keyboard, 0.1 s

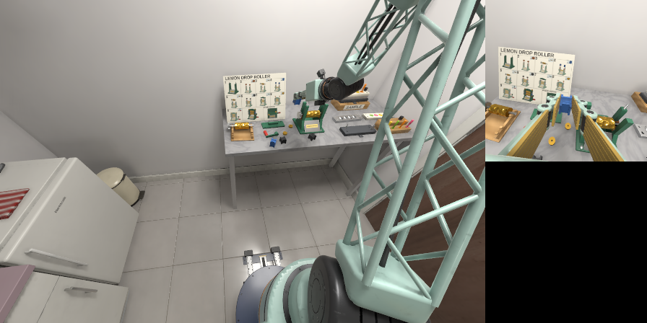R 318 485 892, -17 57 80, 98 5 17, 29. Base. Camera 741, 0 76 65, 100 0 0

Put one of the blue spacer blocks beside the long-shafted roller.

> d17 r3 w10 e1 l1 x10
